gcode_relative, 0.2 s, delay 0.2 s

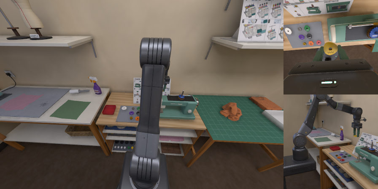R 588 -112 312, 0 -1 -100, 2 -100 1, 46. Base. Camera -82 5 776, 79 5 -62, 7 -100 0

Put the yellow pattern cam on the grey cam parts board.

G91 G1 X-5.1 Y38.5 Z-26.8 A0.0 B0.0 C0.0 S36.1
